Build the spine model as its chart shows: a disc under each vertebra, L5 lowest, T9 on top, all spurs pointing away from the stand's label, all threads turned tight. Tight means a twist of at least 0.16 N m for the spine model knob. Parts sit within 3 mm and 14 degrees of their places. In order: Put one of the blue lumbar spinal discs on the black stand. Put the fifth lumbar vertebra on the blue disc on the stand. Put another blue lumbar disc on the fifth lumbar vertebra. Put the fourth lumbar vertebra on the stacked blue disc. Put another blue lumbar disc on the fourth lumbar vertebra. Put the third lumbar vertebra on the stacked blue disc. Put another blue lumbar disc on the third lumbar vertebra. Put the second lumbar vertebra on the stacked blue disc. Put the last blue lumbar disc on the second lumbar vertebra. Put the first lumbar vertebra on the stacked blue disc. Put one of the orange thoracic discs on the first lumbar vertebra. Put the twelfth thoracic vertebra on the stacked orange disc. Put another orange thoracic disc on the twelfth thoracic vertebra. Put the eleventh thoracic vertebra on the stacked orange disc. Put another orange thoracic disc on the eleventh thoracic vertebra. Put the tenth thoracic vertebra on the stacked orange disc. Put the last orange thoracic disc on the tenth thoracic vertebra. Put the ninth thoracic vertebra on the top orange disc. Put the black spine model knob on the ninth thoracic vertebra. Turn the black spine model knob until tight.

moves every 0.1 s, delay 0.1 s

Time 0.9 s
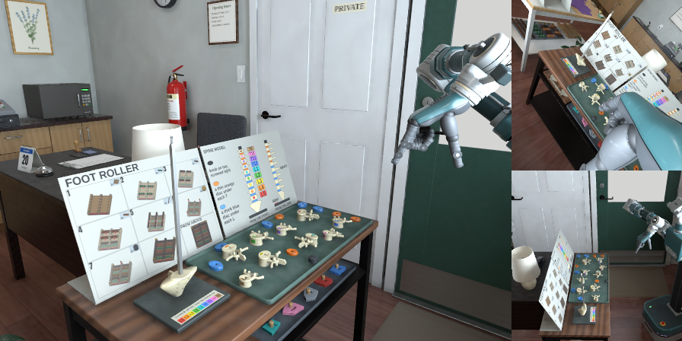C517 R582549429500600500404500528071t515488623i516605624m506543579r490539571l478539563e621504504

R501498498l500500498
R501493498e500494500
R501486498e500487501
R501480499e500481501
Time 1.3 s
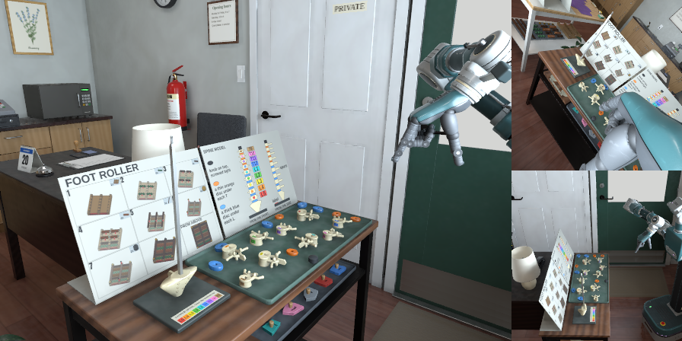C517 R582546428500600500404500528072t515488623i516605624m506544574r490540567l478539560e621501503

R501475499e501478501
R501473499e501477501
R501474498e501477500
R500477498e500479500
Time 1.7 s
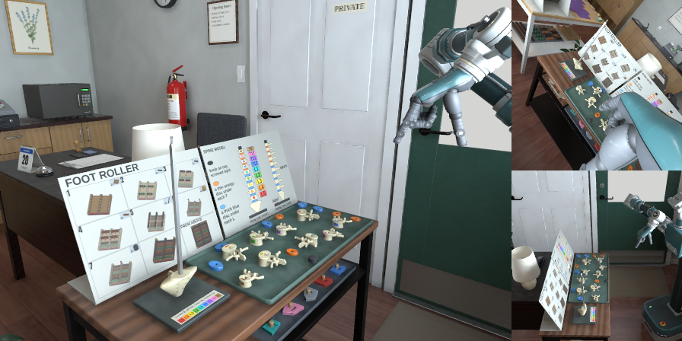C517 R582537429500600500404500528072t515488623i516605624m506544574r490540566l478539560e621494503

R500479499e500480501
R501479499e500480501
R501479499e500480501
R501480498e499480501
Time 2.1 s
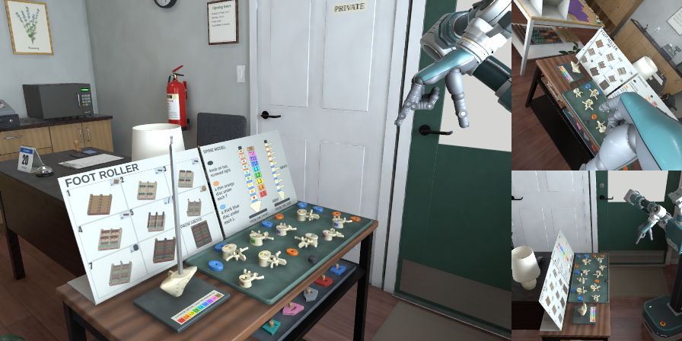C517 R582527429500600500404500528072t515488623i516605624m506544574r490540566l478539560e621483503

R501479498e499479501
R501478498e500478501
R501477499e500478501
R501477499e500478501
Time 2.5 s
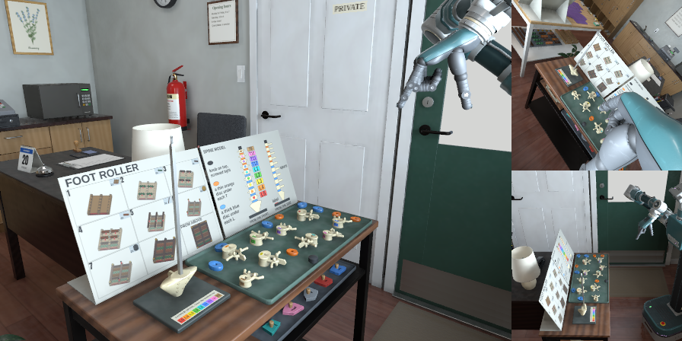C517 R581518429500600500404500528072t515488623i516605624m506544574r490540566l478539560e621474503

R501478499e500478501
R501482498e499479501
R501487498e499484501
hold
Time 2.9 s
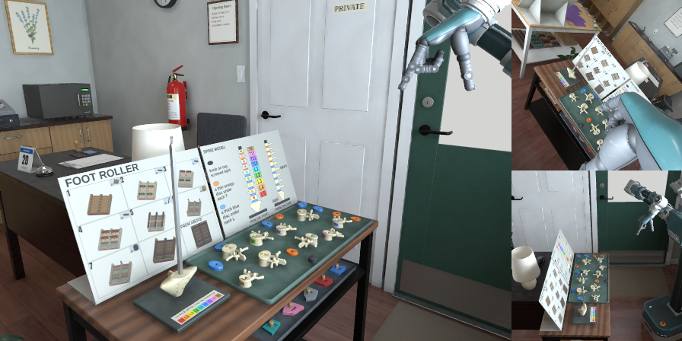C517 R582511429500600500404500528072t515488623i516605624m506544574r490540566l478539560e621467503

hold
hold
hold
hold
hold
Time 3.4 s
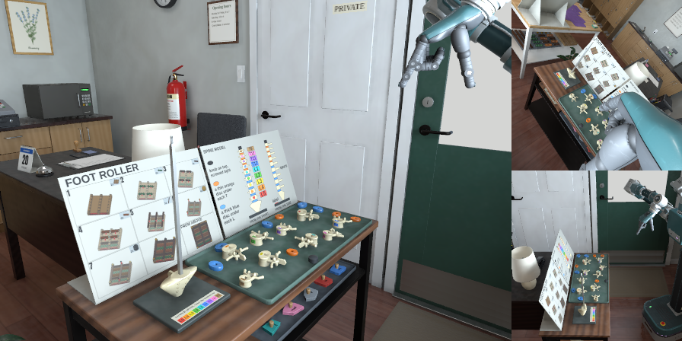C517 R582511429500600500404500528072t515488623i516605624m506544574r490540566l478539560e621465503

B502503498
B506508496
B512515492
B517522489
B522529486
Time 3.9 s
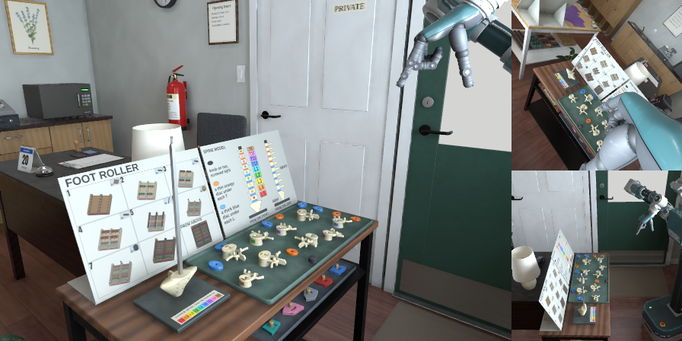C517 R578510427500600500404500529072t515488623i516605624m506544574r490540566l478539560e617465500

B526534483
B530539481
B533543478
B536547476
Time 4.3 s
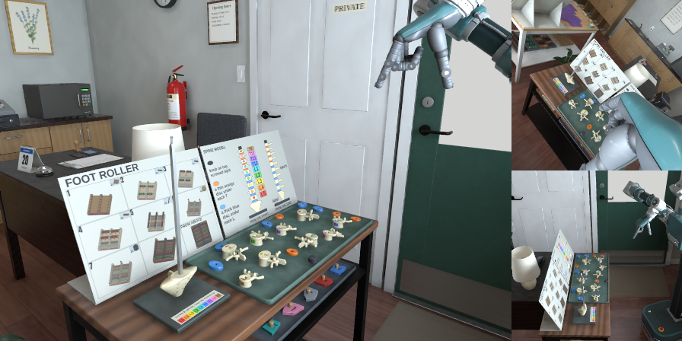C517 R566511422500600500406500533072t515488623i516605624m506544574r490540566l478539560e609465494

B540550473
B543554472
B545557471
B545559470
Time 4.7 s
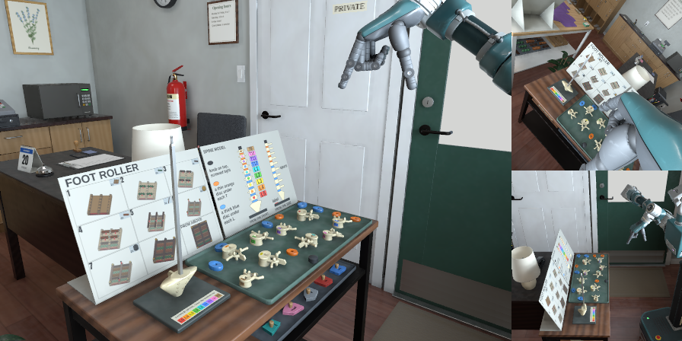C517 R546511415500600500408500540072t515488623i516605624m506544574r490540566l478539560e595465484

B546559469
B547559469
B547559470
B546559470
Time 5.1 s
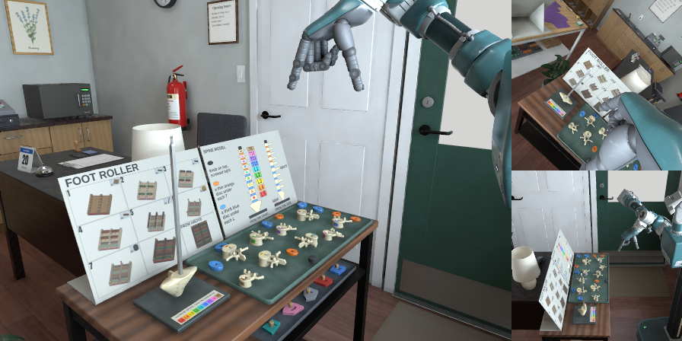C517 R522511408500600500412500548072t515488623i516605624m506544574r490540566l478539560e576465473

B545558470
B543555471
B541552473
B538548475
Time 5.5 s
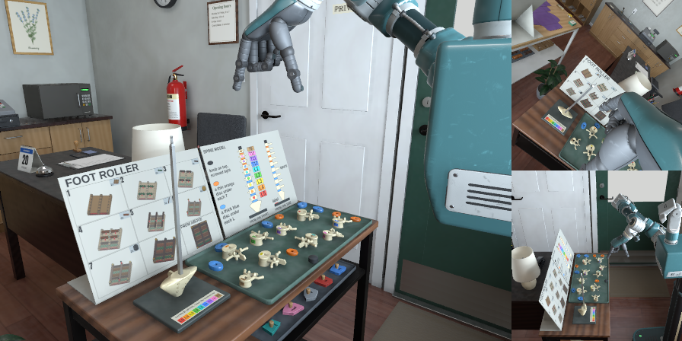C517 R497511404500600500417500555072t515488623i516605624m506544574r490540566l478539560e557465464

B535544477
B531540480
B526535483
B522529485
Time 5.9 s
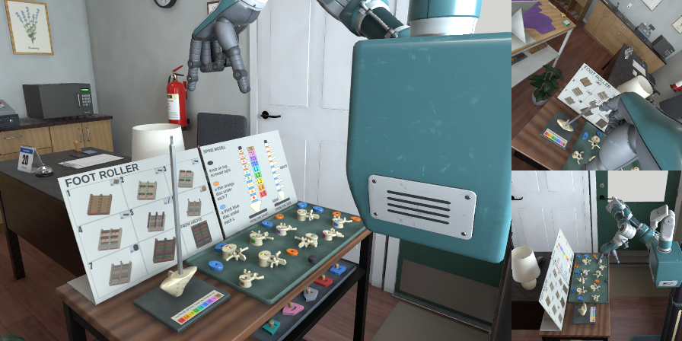C517 R478511403500600500420500560072t515488623i516605624m506544574r490540566l478539560e542465458

B518523488
B513517491
R501500500 B508511495
hold
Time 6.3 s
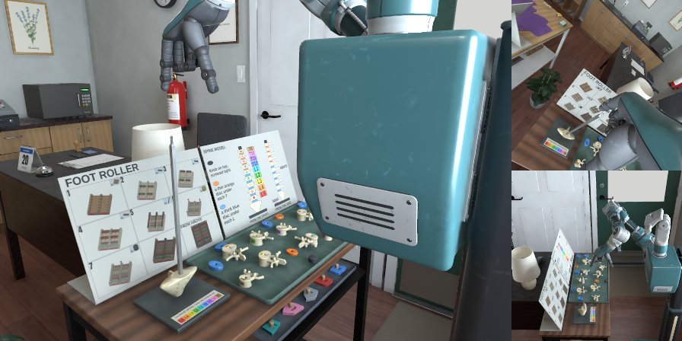C517 R467511402500600500423500563072t515488623i516605624m506544574r490540566l478539560e533465455

hold
hold
hold
hold
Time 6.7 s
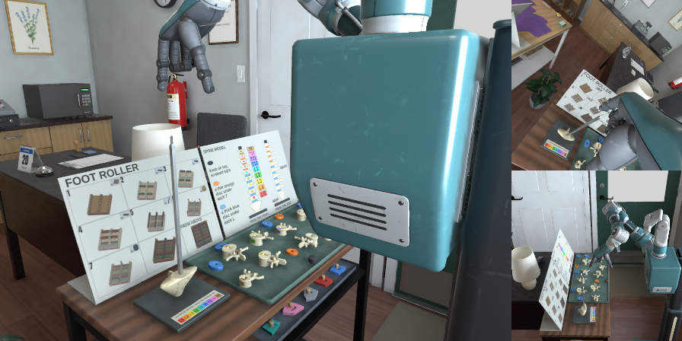C517 R467510402500600500423500564072t515488623i516605624m506544574r490540566l478539560e532465455

hold
hold
hold
hold
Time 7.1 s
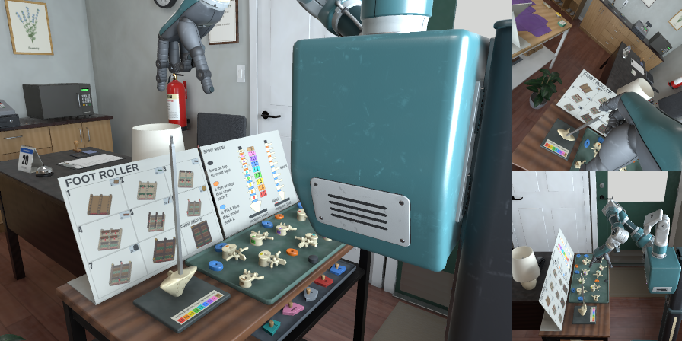C517 R466511402500600500423500564072t515488623i516605624m506544574r490540566l478539560e532465455

R502505504500501500500t500505501i500495501
R504511512500503501500t500511501i499489501
R508521524499505501500t500511501i500489501
R511528533498507501500t500513500i500487500
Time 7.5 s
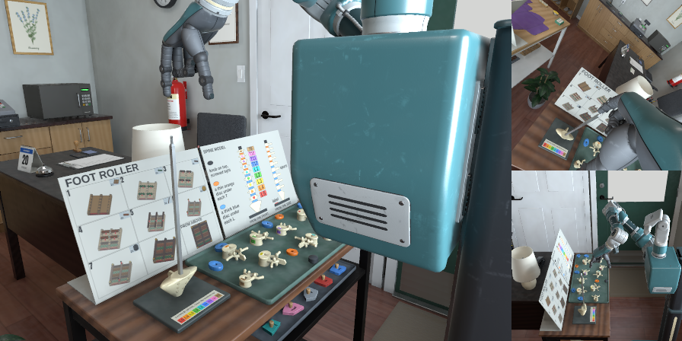C517 R467514406499600500424500565060t515495624i515597625m506544574r490540566l478539560e534467457

R513536542498509502500t500513500i500487500
R515540546499510502500t500513500i500487500
R516542548499511502500t500513500i500487500e539534525
R515542548499511502500t500505500i500496500e542535522
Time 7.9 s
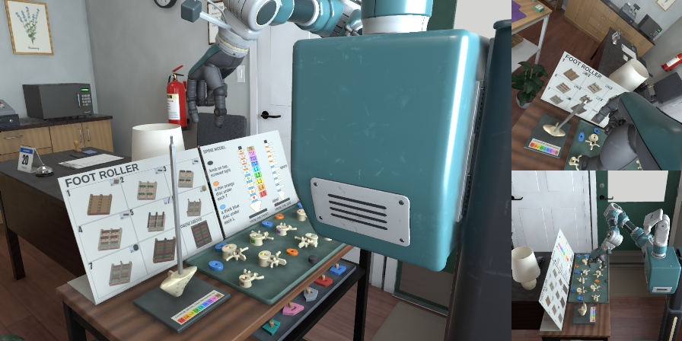C517 R474529423497600497433500574037t515510624i515581625m506544574r490540566l478539560e545478467

R515542548499511502500t501514498i501486498m500500498r500500497l501500498e544537519
R516543548498510502500t500501500i500498500m501500500r500500499l501500500e545538513
R516543549499511502500t500502500m500500501e545535509
R516542549499511503500t500506500i500494500m501500500l500501500e544534504
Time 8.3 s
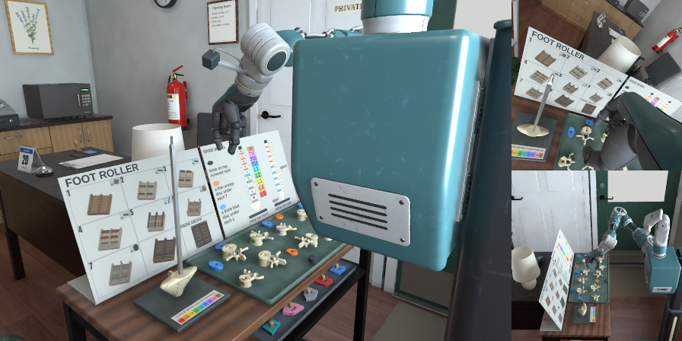C517 R481546443493600495445501584023t516520624i516572625m506543573r490540565l479539559e562493474

R515542549499511503500t499500500i499501500m500500501r500500501l500500501e543531501
R516542549499512503500e540528498
R516542549499516504500e532522496
R517541549499519505500
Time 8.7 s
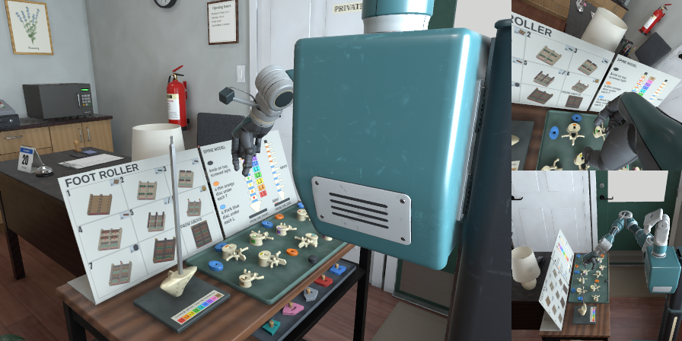C517 R489566466488599494463501593024t515519624i515574625m507543575r490540566l479539560e582507473

R517541549499522506500t500499500
R517541549499525507500
R517541549499529507500
R518541549500531508500
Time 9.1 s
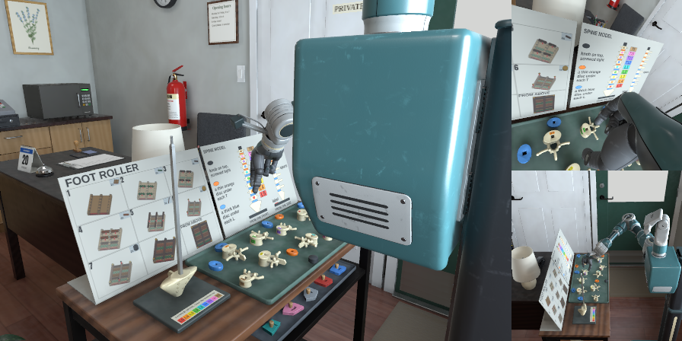C517 R496584487478597499496501600025t515519624i515574625m507543575r490540566l479539560e588514472

R517541548501532509500e492511502
R516541548502532508500
R515540548503532508500
R515540547504531508500
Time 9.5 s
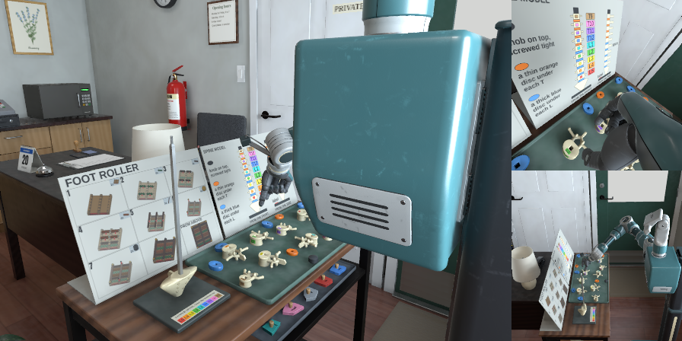C517 R503599505470595511535501594025t515519624i515574625m507543575r490540566l479539560e585518473

R513536542505528507500
R510531535504524505500e473515503
R506522525503518503500
R504513516502512502500
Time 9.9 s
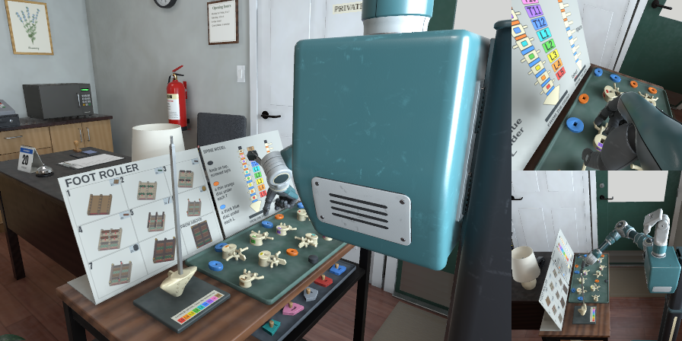C517 R509613522469591527566500575025t515519624i515574625m507543575r490540566l479539560e576525474

R502505506501506501500
R501501501501502501500
hold
hold
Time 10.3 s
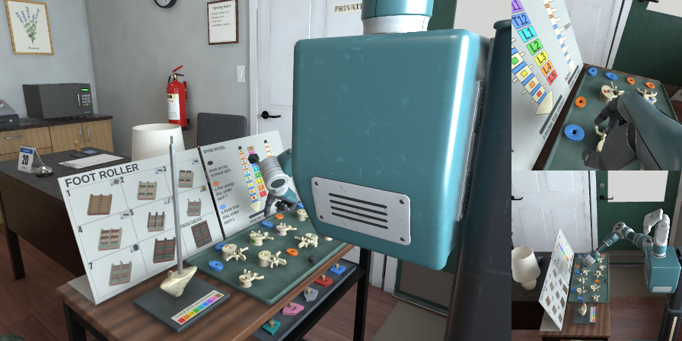C517 R510616525469590531572500570025t515519624i515574625m507543575r490540566l479539560e572527475

hold
hold
R500498498
R500498497
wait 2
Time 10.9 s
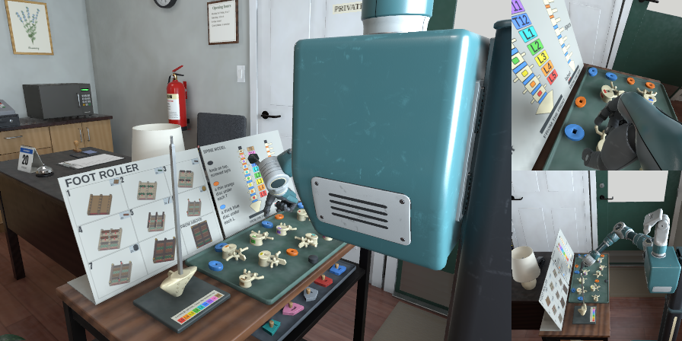C517 R509616525469590531572500570025t515519624i515574625m507543575r490540566l479539560e572527475

hold
R497503505
R494508511
R490514518
R489518521
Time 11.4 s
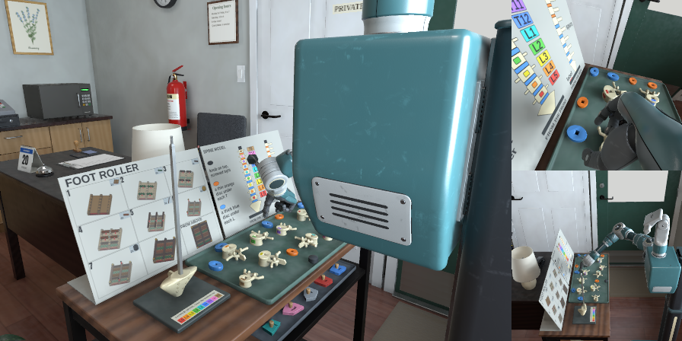C517 R508617527469590531572500570025t515519624i515574625m507543575r490540566l479539560e570528475

R491521517
R496522508
R499518502e488510497
R500512500e491506498
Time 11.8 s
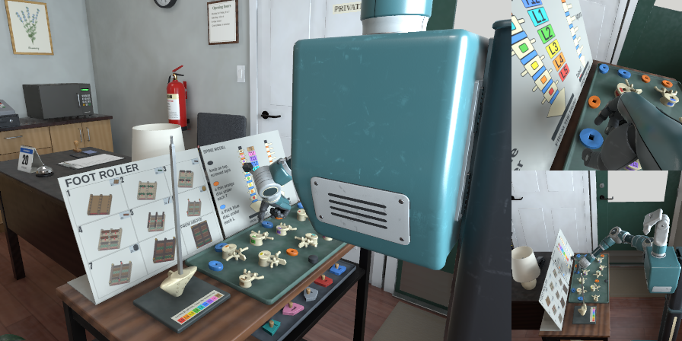C517 R505626534470590531572500570025t515519624i515574625m507543575r490540566l479539560e562533474

R501506499
hold
hold
hold
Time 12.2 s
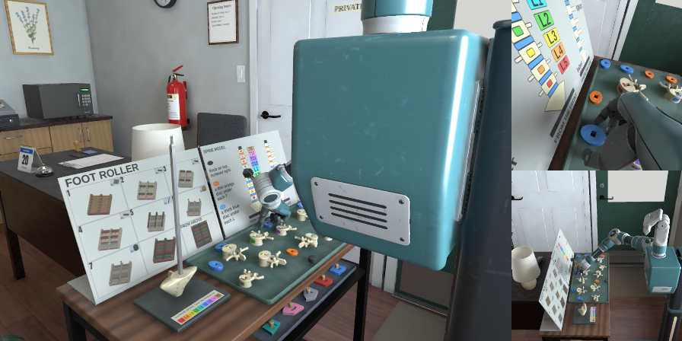C517 R505630535470590531572500570025t515519624i515574625m507543575r490540566l479539560e560535474

hold
R500499499500499500500t500502500i500498500
Rt500505500i500496500
hold
Rt500504500i500496500
Rt500503500i500496500
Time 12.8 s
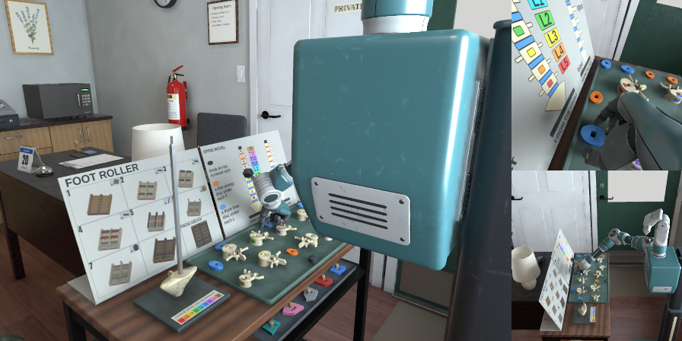C517 R505630535469590531571500570019t515523624i515571625m507543575r490540566l479539560e560535474

Rt500503500i500496500
Rt500503500i500496500
Rt500502500i500498500m500500499l500500499
Rt501506499i501494499m500500498r500501498l500500498
Rt501511497i502489497m500500497r500500497l501500497
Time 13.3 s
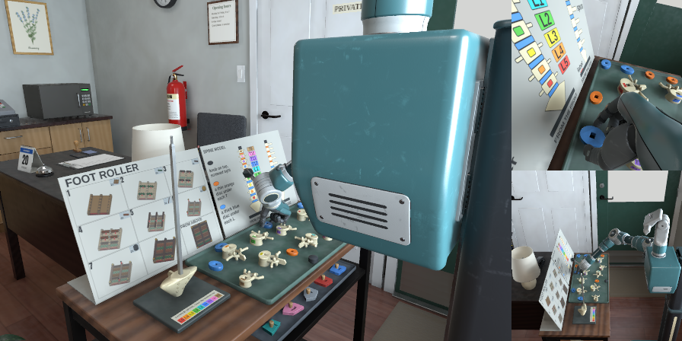C517 R505630535469590531571500570016t515525624i515569625m507543574r490540566l479539559e560535474

R500498498m500500497r500500497
R500492498t501512497i502488497m500500497r500500497l501501497
R500483498i501488497m500500497r500500497
R499471497m500500497r500500497l500500498
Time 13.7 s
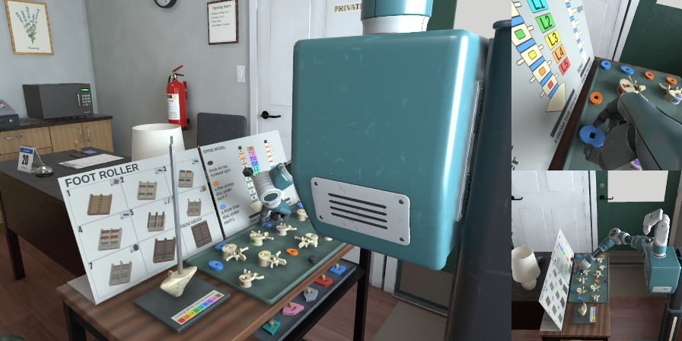C517 R505628535469590531571500570015t515525624i516567625m507544570r490540563l479540556e561534474

R497461492m500500497r500500497l500500498
R491455477500499500500e512477504
R485453463500498500500m500500497r500501497l500501498
R481453454500497500500
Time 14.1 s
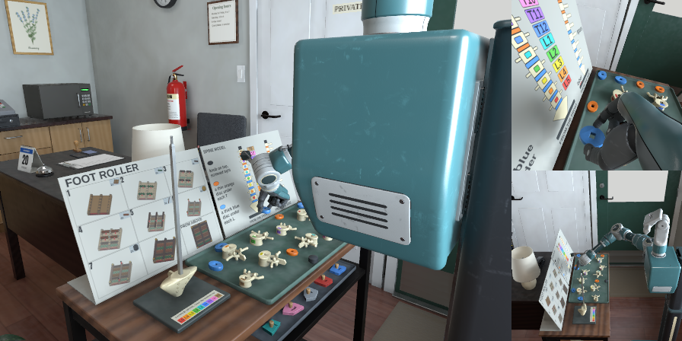C517 R501610527469590531570500571015t515525624i515567625m507544567r490540559l479540553e567525475

R480455451500495500500m500500497r500501498l500501498
R480455451500491499500
R480454452500487499500e505482501
R481452453500482500500m500501499r500501499l500501499
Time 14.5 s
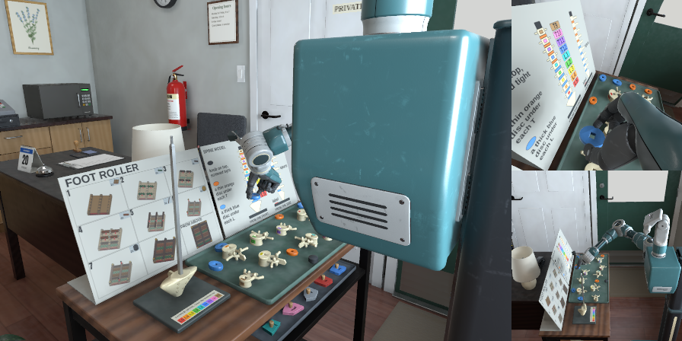C517 R493594510467590528564500577015t515525624i515567625m507544564r490541557l478541552e569521476

R481452454500477500500
R482451455500472500500
R482451456500469500500m500501499r499501499
R482450456500468500500e519483497
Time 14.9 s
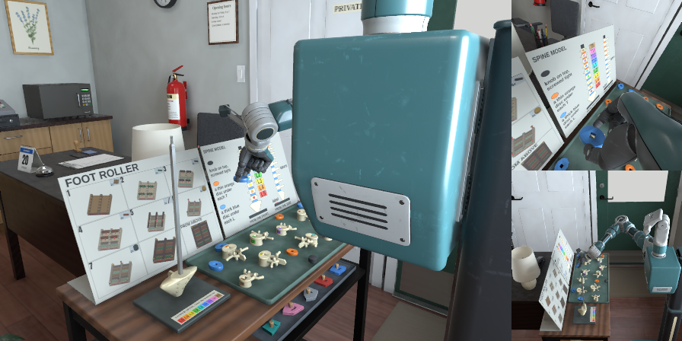C517 R485574492459590515535500594015t515525624i515567625m507545563r490542556l478542551e574514475

R481450456500467500500e516483497
R481450456500467500500e514484497
R481451456500467500500e509485497
R481451456500468501500
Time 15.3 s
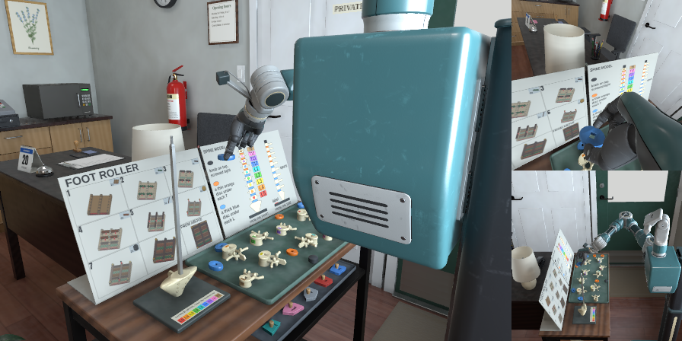C517 R477554474457590496489499599016t515525624i515567625m507545562r490543556l478542551e580507474

R480452456499468501500
R479459455499468500500
R478466454500469500500
R479475455500472500500e482486500
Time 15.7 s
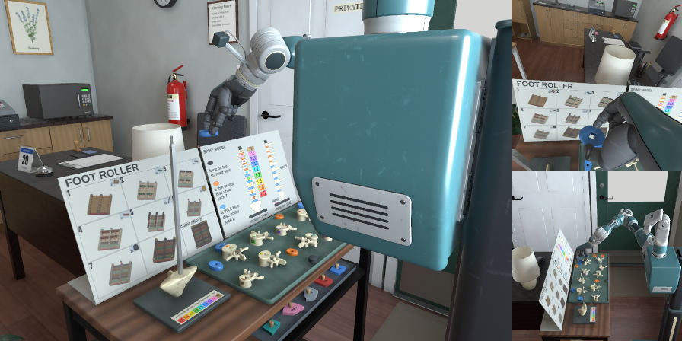C517 R467534454465590476443500582016t515525624i515567625m507545562r490543556l478542551e576500474

R481483458499476501500
R485489467499482501500
R490494477500489500500
R495498488500495500500
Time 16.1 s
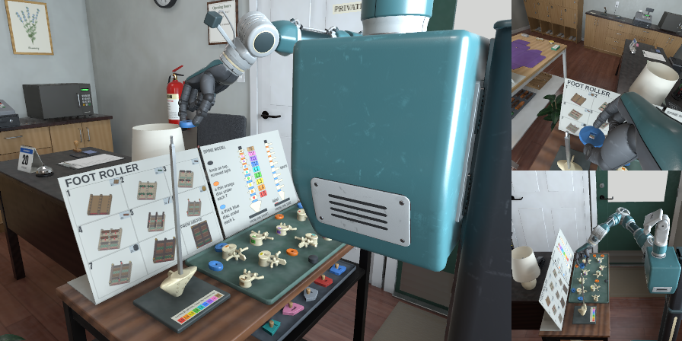C517 R460530441472590467424500565016t515525624i515567625m507545562r490543556l478542551e570496474

hold
hold
hold
hold
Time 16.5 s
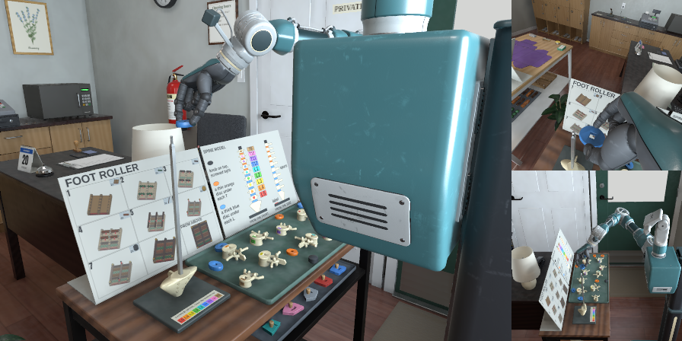C517 R460529440473590466422500563016t515525624i515567625m507545562r490543556l478542551e568496474

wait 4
R495501492500499500500
R490501486
R485502482
R485502483
